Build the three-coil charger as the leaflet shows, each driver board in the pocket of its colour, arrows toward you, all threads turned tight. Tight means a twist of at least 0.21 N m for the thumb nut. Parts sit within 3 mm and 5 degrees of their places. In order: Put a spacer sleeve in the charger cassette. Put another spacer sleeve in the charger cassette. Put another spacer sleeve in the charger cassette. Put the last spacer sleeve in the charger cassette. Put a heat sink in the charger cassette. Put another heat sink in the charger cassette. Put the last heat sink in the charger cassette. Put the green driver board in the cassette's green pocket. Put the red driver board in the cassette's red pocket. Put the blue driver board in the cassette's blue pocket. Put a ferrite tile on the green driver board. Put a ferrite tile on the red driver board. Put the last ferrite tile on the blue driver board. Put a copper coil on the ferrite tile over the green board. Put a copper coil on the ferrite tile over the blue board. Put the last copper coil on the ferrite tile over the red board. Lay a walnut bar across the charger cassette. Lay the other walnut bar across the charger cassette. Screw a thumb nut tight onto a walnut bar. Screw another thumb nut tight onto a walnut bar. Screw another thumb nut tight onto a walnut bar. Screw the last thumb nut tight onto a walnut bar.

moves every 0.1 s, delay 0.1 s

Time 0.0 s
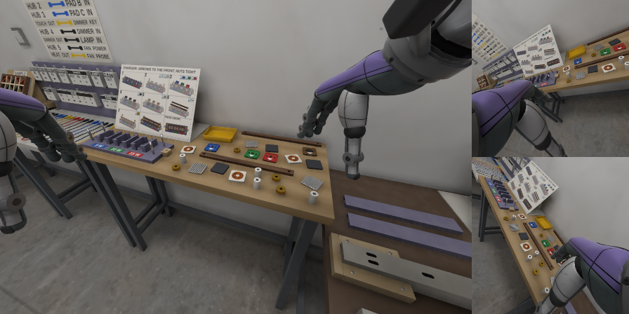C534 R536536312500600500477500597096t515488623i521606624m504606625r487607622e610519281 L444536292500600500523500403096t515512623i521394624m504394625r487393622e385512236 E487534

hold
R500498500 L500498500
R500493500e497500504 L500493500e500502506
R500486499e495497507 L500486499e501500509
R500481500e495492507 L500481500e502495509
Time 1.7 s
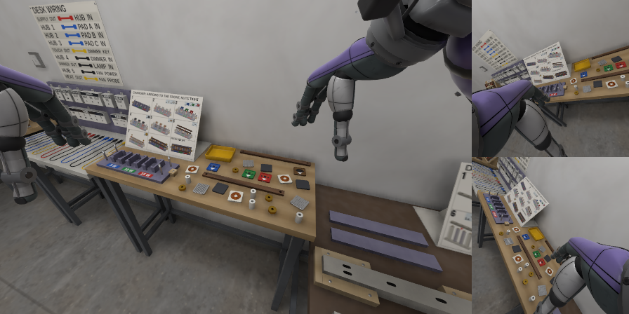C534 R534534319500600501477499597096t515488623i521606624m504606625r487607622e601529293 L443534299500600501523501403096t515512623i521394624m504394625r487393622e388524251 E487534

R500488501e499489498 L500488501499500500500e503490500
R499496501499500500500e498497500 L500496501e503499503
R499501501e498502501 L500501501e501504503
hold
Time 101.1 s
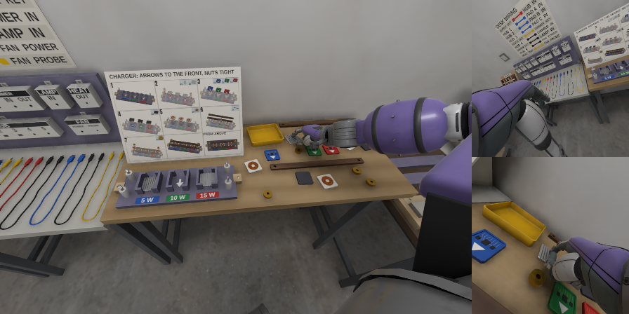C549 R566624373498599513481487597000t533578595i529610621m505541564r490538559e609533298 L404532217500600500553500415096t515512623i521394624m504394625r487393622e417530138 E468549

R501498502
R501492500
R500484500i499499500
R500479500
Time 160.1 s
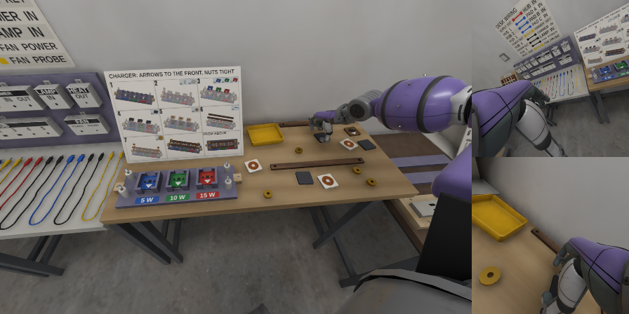C549 R584618385499600500473500596033t515514609i515580610m506543574r490541566e608533299 L404531217500600500553500415096t515512623i521394624m504394625r487393622e417530138 E468549

R519502510500499499500
hold
R500500500
hold
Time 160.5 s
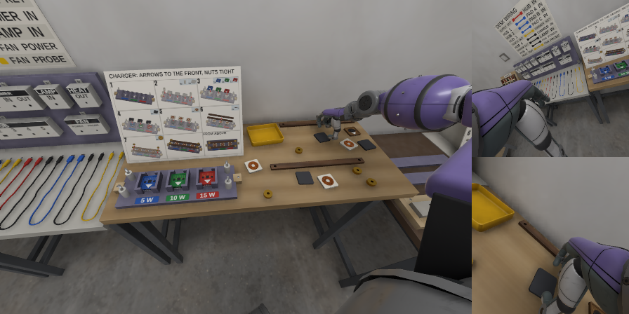C549 R589618387500600500472500596033t515514609i515580610m506543574r490541566e607534301 L404531217500600500553500415096t515512623i521394624m504394625r487393622e417530138 E468549

R500501500
R500508500
R499514500501499500500
R499515500
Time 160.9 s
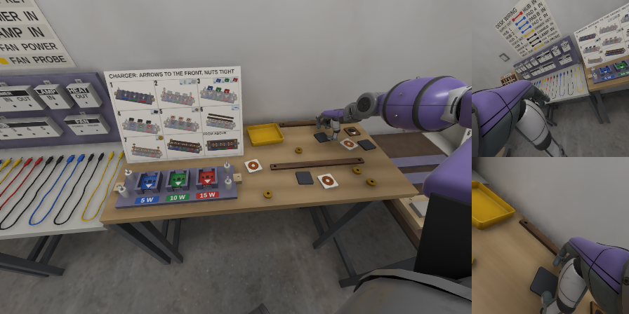C549 R588622387500600500471500596033t515514609i515580610m506543574r490541566e606535302 L404531217500600500553500415096t515512623i521394624m504394625r487393622e417530138 E468549

R500512500500500500500t501503497i501497497
R500509500t501505497i501495497
R500506500t501505498
Rt501504500i501495500
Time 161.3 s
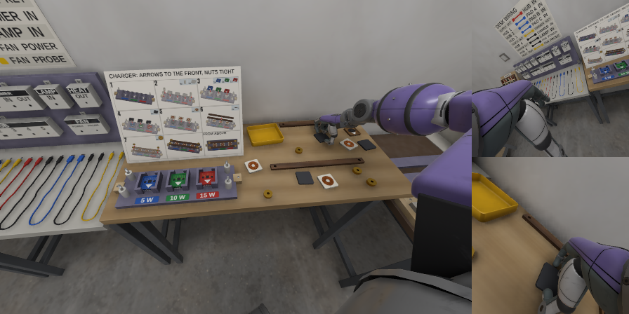C549 R588626388500600500471500596028t516517606i516577608m506543574r490541566e604537303 L404531217500600500553500415096t515512623i521394624m504394625r487393622e417529138 E468549

Rt500502500i500498500
Rt500507499i501493498m500500498r500500498
R500502500t501511497i502489496m500500497r500500497
Rt501512497i502488496m500500497
Rm500500497r500500497
Rm500500497r500500497
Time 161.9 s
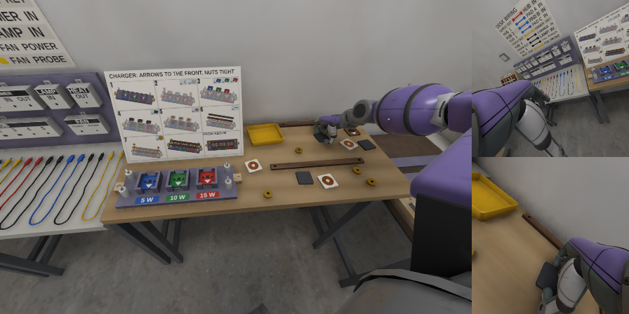C549 R588625388500600500471500596027t517518607i516577608m506544571r490541563e604537303 L404531217500600500553500415096t515512623i521394624m504394625r487393622e417530138 E468549

Rm500500497
R498500499m500500497r500501497
R494492496
R487483492m500500497r500501497
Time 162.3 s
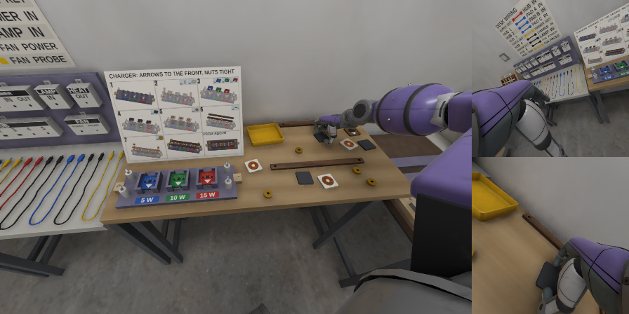C549 R588625387500600500471500596027t517518607i516577608m506544567r490541559e605536302 L404531217500600500553500415096t515512623i521394624m504394625r487393622e417530138 E468549

R475481485499501499500
R464485478498502499500
R458488476499502499500m500501498r500501499
R455489474499502499500
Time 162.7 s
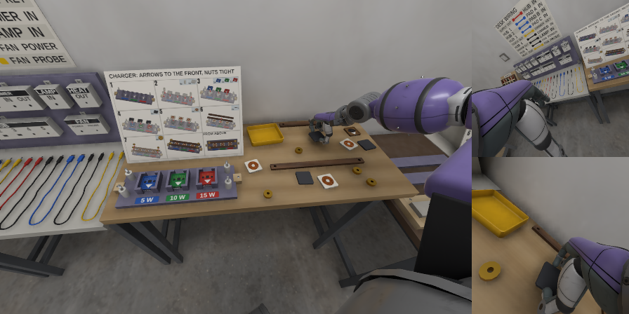C549 R576618379501600499473502596027t517518607i516577608m506544565r490542557e609532298 L404531217500600500553500415096t515512623i521394624m504394625r487393622e417529138 E468549

R454490473499502499500
R454491473499502499500
R453491473498502499500
R453491473498502499500
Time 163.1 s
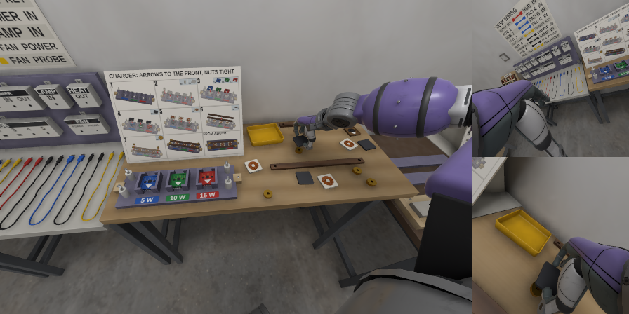C549 R556614368503600497476503597028t517518607i516577608m506545563r490543556e608532298 L404531217500600500553500415096t515512623i521394624m504394625r487393622e417529138 E468549

R453492475498502499500
R453492476498502498500
R452491477498502498500e478510524
R451491478e474508526
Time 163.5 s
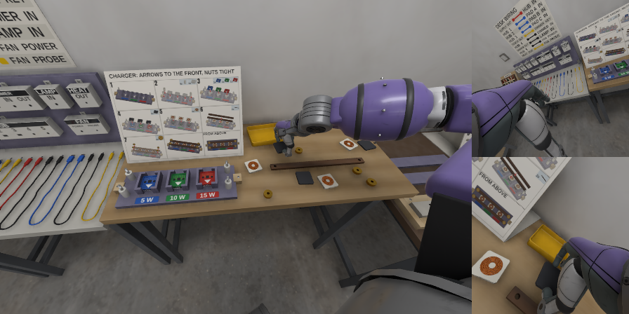C549 R535610356506600495479506598028t517518607i516577608m506545563r490543556e602536306 L404531217500600500553500415096t515512623i521394624m504394625r487393622e417529138 E468549

R450491479499502499500e468511528
R451492480498502498500e464513528
R450492481498501498500e458512528
R449491482499502499500e453510527
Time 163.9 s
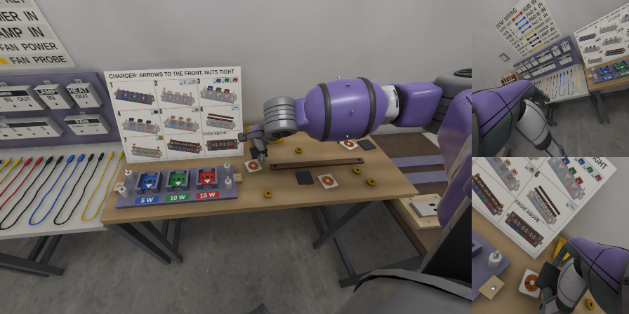C549 R513606347508599493482508598028t517518607i516577608m506545563r490543556e586541319 L404531217500600500553500415096t515512623i521394624m504394625r487393622e417530138 E468549

R450491483499502499500
R449490485498502498500
R449491485t499512496
R447491485499501499500e442504512
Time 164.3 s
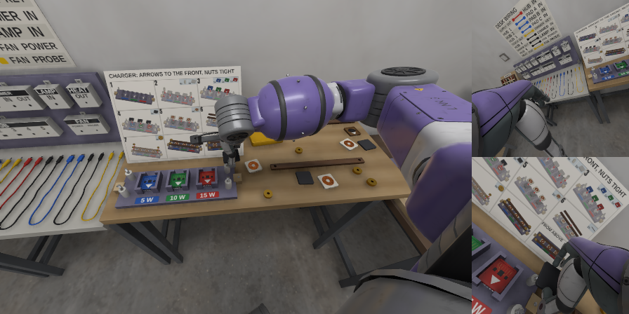C549 R491602340510599491485511598028t517518607i516577608m506545563r490543556e562545328 L404531217500600500553500415096t515512623i521394624m504394625r487393622e417529138 E468549

R449493486499502498500e442501508
R449495486499502498500e442502503
R449504486499502499500e444506497
R453514487499501499500e449509492
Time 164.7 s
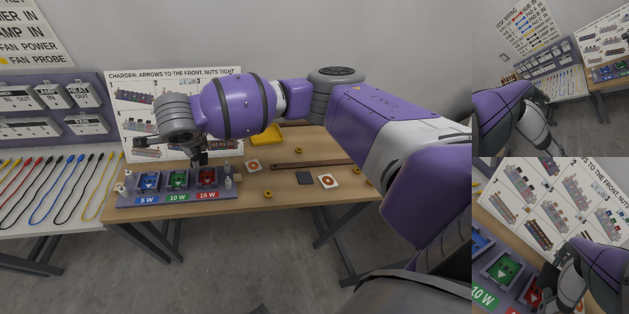C549 R468599333512599489488513598028t516518607i516577608m506545563r490543556e537546329 L404531217500600500553500415096t515512623i521394624m504394625r487393622e417529138 E468549

R466525490499501499500e463513491
R483531495
R494522499
R499509500
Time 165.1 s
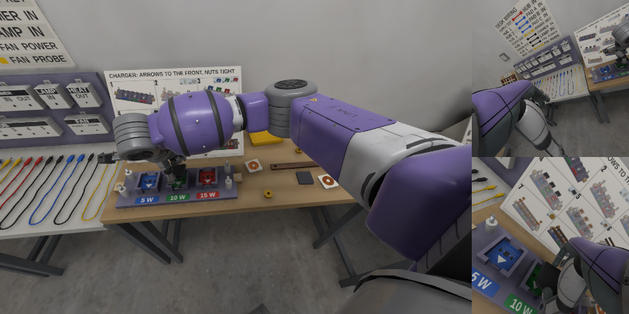C549 R456610329514598487490514598028t516518607i516577608m506545563r490543556e526552325 L404531217500600500553500415096t515512623i521394624m504394625r487393622e417529138 E468549

hold
R500500500500501500500
hold
R500500500500500500500
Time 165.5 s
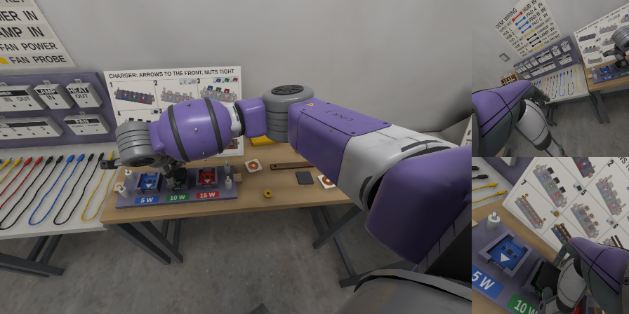C549 R456611330513598487491514599028t516518607i516577608m506545563r490543556e526552325 L404531217500600500553500415096t515512623i521394624m504394625r487393622e417529138 E468549

hold
R501501500
R501502501
R500504501
R500504500
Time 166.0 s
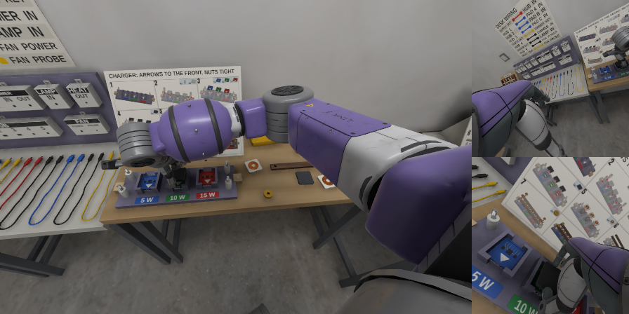C549 R456612330513598487490514599028t516518607i516577608m506545563r490543556e526553325 L404531217500600500553500415096t515512623i521394624m504394625r487393622e417529138 E468549

R500504500
R500504500
hold
R499501501
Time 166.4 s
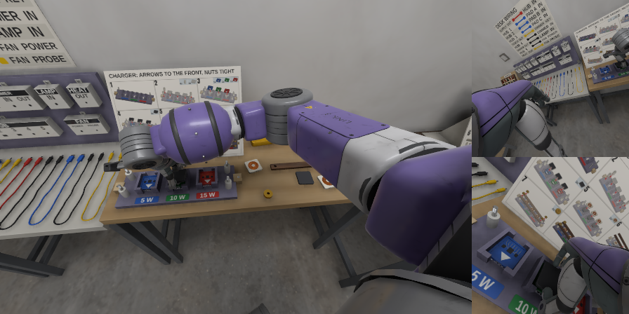C549 R456614330513598487490514599028t516518607i516577608m506545563r490543556e526553325 L404531217500600500553500415096t515512623i521394624m504394625r487393622e417529138 E468549

R498500502
R497500502
R498500501502500503500
R500501501505501507500
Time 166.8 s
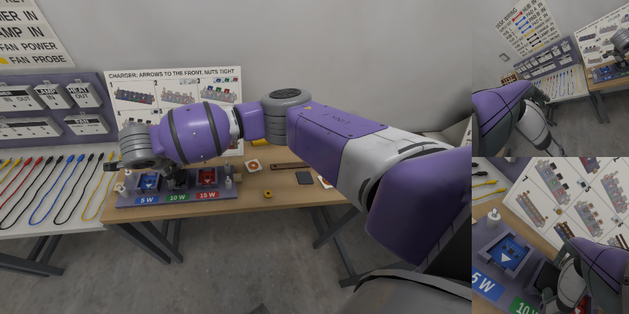C549 R455614330511599488490513599028t516518608i516577608m506545563r490543556e526554325 L404531217500600500553500415096t515512623i521394624m504394625r487393622e417529138 E468549

R501503500507501509500
R502504500508500509500
R501505500506500506500
R501506500502500503500
